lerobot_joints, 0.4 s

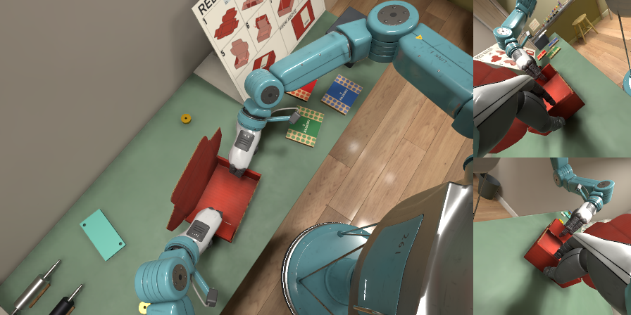R joints 85 43 -88 95 110 -48 -51, 499 -93 26, 1 14 -99, 3 99 14, 0, tips 15 41 123, 16 57 124, 7 46 63. L joints 65 32 -55 95 86 -73 -41, 499 70 41, 0 -7 -100, 0 100 -7, 18, tips 15 -24 125, 15 -70 126, 6 -43 74. Torso joints 222. Base. Camera 417 109 770, 13 -29 -95, -91 -42 0
{"right_j1.pos": 84.7, "right_j2.pos": 43.2, "right_j3.pos": -87.8, "right_j4.pos": 95.1, "right_j5.pos": 110.4, "right_j6.pos": -47.8, "right_j7.pos": -51.3, "right_grip.pos": 0, "right_thumb_x.pos": 15.2, "right_thumb_y.pos": 40.7, "right_thumb_z.pos": 123.1, "right_index_x.pos": 16.1, "right_index_y.pos": 56.6, "right_index_z.pos": 124.4, "right_middle_x.pos": 6.7, "right_middle_y.pos": 45.7, "right_middle_z.pos": 62.6, "left_j1.pos": 65.4, "left_j2.pos": 31.7, "left_j3.pos": -55.1, "left_j4.pos": 94.6, "left_j5.pos": 86.3, "left_j6.pos": -72.8, "left_j7.pos": -41.1, "left_grip.pos": 19, "left_thumb_x.pos": 15.0, "left_thumb_y.pos": -23.9, "left_thumb_z.pos": 124.6, "left_index_x.pos": 14.7, "left_index_y.pos": -70.0, "left_index_z.pos": 126.1, "left_middle_x.pos": 6.1, "left_middle_y.pos": -43.4, "left_middle_z.pos": 74.4, "t1.pos": 222.0, "forward.pos": 0.0, "left.pos": 0.0, "turn_left.pos": 0.0}

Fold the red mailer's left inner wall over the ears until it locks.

{"right_j1.pos": 83.6, "right_j2.pos": 42.9, "right_j3.pos": -88.2, "right_j4.pos": 94.4, "right_j5.pos": 110.4, "right_j6.pos": -47.6, "right_j7.pos": -52.2, "right_grip.pos": 0, "right_thumb_x.pos": 16.4, "right_thumb_y.pos": 53.2, "right_thumb_z.pos": 118.4, "right_index_x.pos": 17.8, "right_index_y.pos": 44.9, "right_index_z.pos": 120.0, "right_middle_x.pos": 6.6, "right_middle_y.pos": 44.7, "right_middle_z.pos": 63.8, "left_j1.pos": 63.1, "left_j2.pos": 33.4, "left_j3.pos": -53.1, "left_j4.pos": 94.5, "left_j5.pos": 88.9, "left_j6.pos": -70.9, "left_j7.pos": -44.8, "left_grip.pos": 10, "left_thumb_x.pos": 15.0, "left_thumb_y.pos": -30.8, "left_thumb_z.pos": 124.7, "left_index_x.pos": 14.7, "left_index_y.pos": -67.0, "left_index_z.pos": 125.1, "left_middle_x.pos": 6.0, "left_middle_y.pos": -43.4, "left_middle_z.pos": 74.6, "t1.pos": 221.3, "forward.pos": 0.0, "left.pos": 0.0, "turn_left.pos": 0.0}
